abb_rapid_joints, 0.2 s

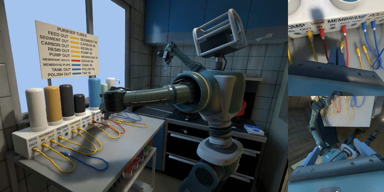R joints 104 25 -58 64 -48 107 -145, 451 -70 438, -32 65 -69, 35 -60 -72, 110. L joints 79 68 -86 99 68 -61 37, 543 374 72, 46 1 -89, 2 -100 0, 4. Torso joints 459. Base. Camera -293 778 431, 74 -64 -22, -65 -76 4
T_ROB_R: MoveAbsJ [103.8,24.6,-58.1,63.7,-48.1,107.2,-144.5], vmax, fine, tool0;
T_ROB_R: g_MoveTo 110.0;
T_ROB_L: MoveAbsJ [79.0,68.2,-86.5,99.3,68.4,-61.4,37.3], vmax, fine, tool0;
T_ROB_L: g_MoveTo 3.6;
Set_torso [458.8];
Set_base [0.0,0.0,0.0];

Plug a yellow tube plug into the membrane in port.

T_ROB_R: MoveAbsJ [103.8,24.7,-58.1,63.8,-48.1,107.1,-144.5], vmax, fine, tool0;
T_ROB_L: MoveAbsJ [77.5,67.5,-86.6,99.8,69.2,-59.2,34.0], vmax, fine, tool0;
T_ROB_L: g_MoveTo 6.8;
Set_base [0.2,0.0,0.0];
